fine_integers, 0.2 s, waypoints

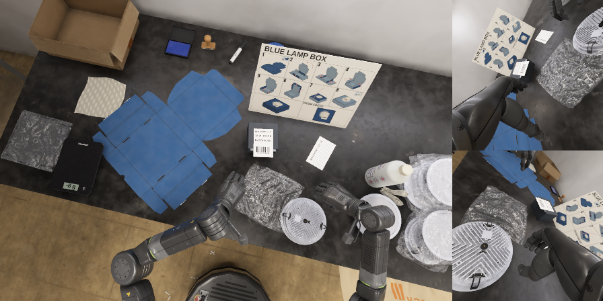R 687 -198 90, 0 0 -100, 50 86 0, 40, tips 15 19 124, 21 74 125, 4 74 125, -12 75 122, -28 77 109. L 632 142 148, 9 19 -98, -88 48 1, 96, tips 15 12 123, 21 -106 124, 4 -106 125, -13 -107 122, -28 -104 102. Base. Camera 558 145 1113, 22 5 -97, 22 -98 0
68697,-19804,8992,-8205,-30317,37,3972,1473,1945,12424,2100,7396,12540,406,7438,12512,-1241,7514,12176,-2769,7698,10938,63222,14220,14786,-15126,25435,1667,9600,1511,1199,12309,2110,-10567,12423,400,-10620,12530,-1253,-10689,12154,-2814,-10438,10222,0,0,0

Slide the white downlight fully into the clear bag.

68602,-19758,7369,-8202,-30317,44,3984,1467,1914,12427,2097,7410,12542,404,7453,12516,-1244,7500,12175,-2762,7682,10939,63227,14225,14786,-15122,25431,1686,9600,1504,1197,12309,2111,-10564,12424,400,-10618,12530,-1256,-10691,12154,-2816,-10436,10223,4,-1,-2
